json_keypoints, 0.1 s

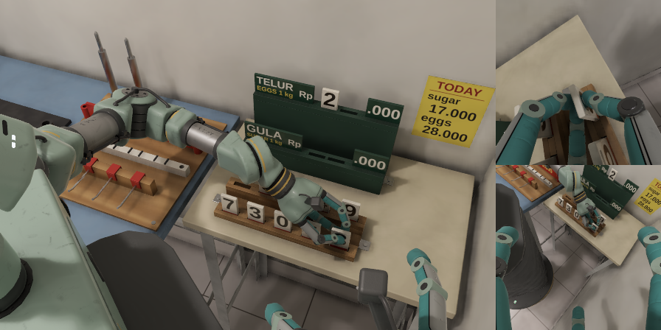R 298 -209 414, 32 68 -66, 79 -58 -21, 142, tips 0 -82 147, 71 41 147, -71 41 147. L 534 45 59, 44 -65 -62, -83 -56 0, 2, tips 0 13 146, 5 -5 144, -5 -5 145. Base. Camera 131 -311 836, 33 59 -74, 84 -54 -5
{"right": {"points": [259.4, -290.6, 493.7, 234.3, -162.3, 431.4, 361.7, -256.5, 397.1], "thumb": [0.0, -81.8, 146.7], "index": [70.7, 40.8, 146.7], "middle": [-70.7, 40.8, 146.7]}, "left": {"points": [480.1, 123.3, 133.4, 524.4, 39.2, 59.3, 542.7, 51.7, 59.4], "thumb": [0.0, 12.9, 145.9], "index": [5.4, -5.1, 144.3], "middle": [-4.9, -4.9, 145.2]}, "base": [0.0, 0.0, 0.000]}

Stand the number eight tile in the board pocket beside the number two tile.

{"right": {"points": [259.4, -290.4, 493.8, 234.3, -162.2, 431.4, 361.7, -256.4, 397.2]}, "left": {"points": [483.8, 127.8, 168.2, 518.7, 37.2, 94.1, 555.8, 62.6, 94.2], "thumb": [0.0, -12.4, 129.6], "index": [-20.5, 11.9, 121.3], "middle": [21.9, 13.1, 120.2]}, "base": [-0.2, 0.0, 0.000]}
